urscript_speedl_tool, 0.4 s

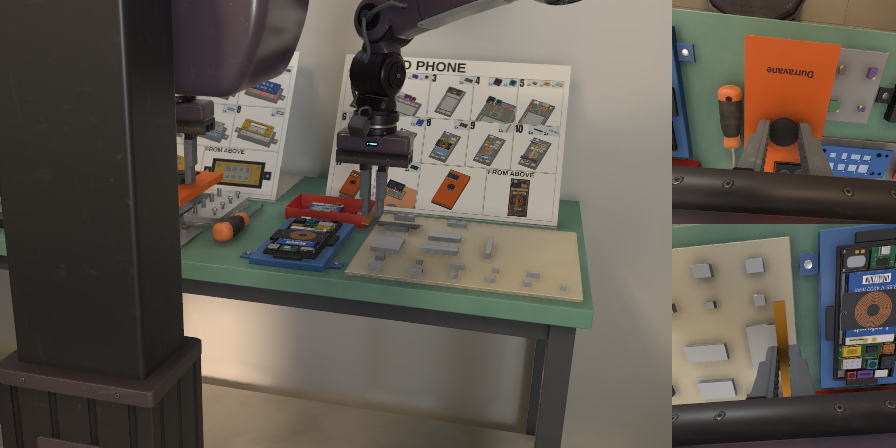R 66 362 1176, 0 100 0, -97 0 25, 10. L -245 330 1231, 0 100 0, -97 0 24, 28. Base. Camera 1283, 1 31 95, 100 -2 0

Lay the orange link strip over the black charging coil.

speedl(in_tool([0.052, 0.217, 0.015, 0.00, 0.00, 0.00]), a=5) # right
rq_move(255) # right
speedl(in_tool([0.000, 0.002, 0.000, 0.00, 0.00, 0.00]), a=5) # left
rq_move(255) # left
set_base([0.000, 0.000, 0.000])
